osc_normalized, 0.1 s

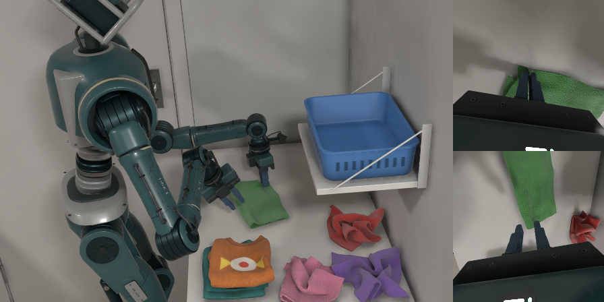R 345 -83 845, 51 10 -86, 86 -3 51, 24. L 490 95 777, 8 1 -100, 2 -100 -1, 5. Base. Camera -25 -1564 1845, 20 85 -48, 96 -27 -8

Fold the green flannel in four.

[0.000, 0.000, 0.000, 0.000, 0.000, 0.000, 0.57, -0.018, -0.002, 0.043, -0.001, -0.001, -0.008, 1.00, 0.000, 0.000, 0.000]
